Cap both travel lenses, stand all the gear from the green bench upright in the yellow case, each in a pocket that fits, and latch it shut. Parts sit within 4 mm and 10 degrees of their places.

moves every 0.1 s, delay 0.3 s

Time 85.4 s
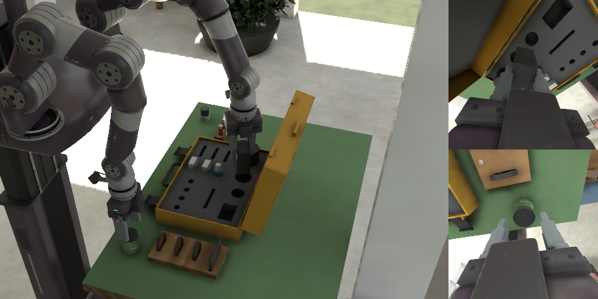C539 R435774502499600501467500405060e444648500 L509753549499600502401499488038e477637571

L488514468499517500500
L492510479499511500500
L496505489499506500500
hold
hold
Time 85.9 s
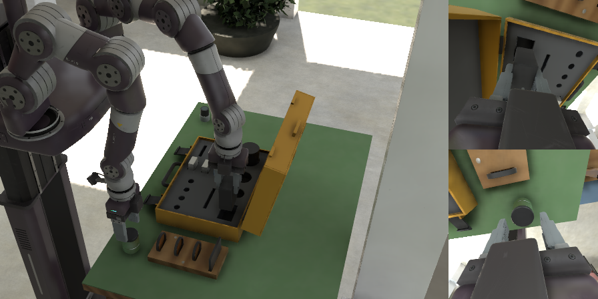C539 R435775502499600500468500405060e444648500 L500763527499600501404499529038e471648555

hold
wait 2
L500498502
R499500502
hold
L499499502
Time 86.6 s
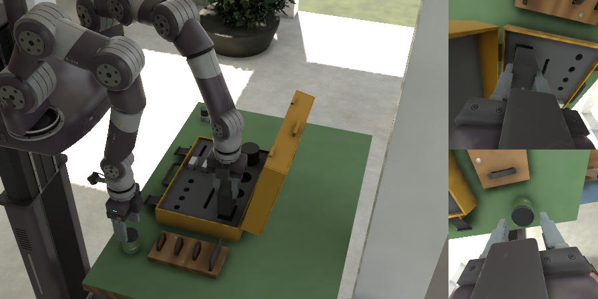C539 R435775502499600500467500405060e444648500 L500764525499600501405499532038e470651553

hold
L499500501
R500504501 L499504500
R500511501 L499509500499500499500
R499517501 L500510500
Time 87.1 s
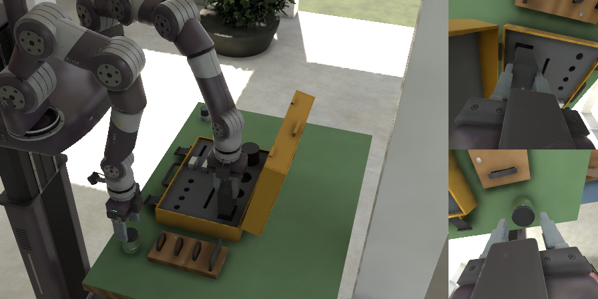C539 R435775503499600500467500405060e444648500 L500764525499600501405499532038e471650553

R499519501 L500509501
R499514501 L499511501
R499506501 L499514501
L499515501
R499500501 L499514502
